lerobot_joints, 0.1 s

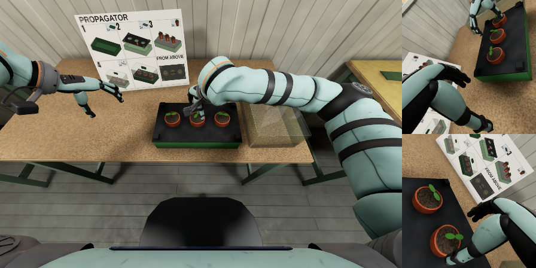R joints 82 38 -60 118 82 -105 100, 467 15 138, 0 1 -100, 90 43 0, 72, tips 13 -3 105, 18 81 105, 3 82 105. L joints 29 82 2 125 119 -86 25, 429 280 192, 0 0 -100, -70 71 0, 72, tips 13 3 104, 18 -82 105, 4 -82 105. Torso joints 194. Base. Head 0 50. Camera 165 1 495, 49 0 -87, 0 -100 0
{"right_j1.pos": 82.2, "right_j2.pos": 37.9, "right_j3.pos": -60.0, "right_j4.pos": 118.0, "right_j5.pos": 82.1, "right_j6.pos": -104.6, "right_j7.pos": 99.6, "right_grip.pos": 89, "right_thumb_x.pos": 12.8, "right_thumb_y.pos": -2.9, "right_thumb_z.pos": 104.9, "right_index_x.pos": 17.9, "right_index_y.pos": 81.5, "right_index_z.pos": 105.2, "right_middle_x.pos": 3.1, "right_middle_y.pos": 81.5, "right_middle_z.pos": 105.0, "left_j1.pos": 28.5, "left_j2.pos": 81.8, "left_j3.pos": 1.6, "left_j4.pos": 125.4, "left_j5.pos": 119.2, "left_j6.pos": -85.6, "left_j7.pos": 24.9, "left_grip.pos": 90, "left_thumb_x.pos": 12.7, "left_thumb_y.pos": 3.2, "left_thumb_z.pos": 104.4, "left_index_x.pos": 17.9, "left_index_y.pos": -81.7, "left_index_z.pos": 105.1, "left_middle_x.pos": 3.5, "left_middle_y.pos": -82.0, "left_middle_z.pos": 105.1, "t1.pos": 193.7, "forward.pos": 0.0, "left.pos": 0.0, "turn_left.pos": 0.0, "pan.pos": 0.0, "tilt.pos": 49.7}

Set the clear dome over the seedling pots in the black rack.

{"right_j1.pos": 80.8, "right_j2.pos": 40.1, "right_j3.pos": -58.4, "right_j4.pos": 118.8, "right_j5.pos": 82.3, "right_j6.pos": -102.1, "right_j7.pos": 94.4, "right_grip.pos": 82, "right_thumb_x.pos": 12.8, "right_thumb_y.pos": 1.2, "right_thumb_z.pos": 103.9, "right_index_x.pos": 17.9, "right_index_y.pos": 75.5, "right_index_z.pos": 105.2, "right_middle_x.pos": 3.1, "right_middle_y.pos": 75.5, "right_middle_z.pos": 105.0, "left_j1.pos": 28.7, "left_j2.pos": 81.9, "left_j3.pos": 1.4, "left_j4.pos": 125.5, "left_j5.pos": 119.2, "left_j6.pos": -85.6, "left_j7.pos": 25.1, "left_grip.pos": 90, "left_thumb_x.pos": 12.7, "left_thumb_y.pos": 3.1, "left_thumb_z.pos": 104.4, "left_index_x.pos": 17.8, "left_index_y.pos": -82.2, "left_index_z.pos": 105.0, "left_middle_x.pos": 3.3, "left_middle_y.pos": -82.1, "left_middle_z.pos": 105.1, "t1.pos": 193.7, "forward.pos": 0.0, "left.pos": 0.0, "turn_left.pos": 0.0, "pan.pos": 0.0, "tilt.pos": 49.8}
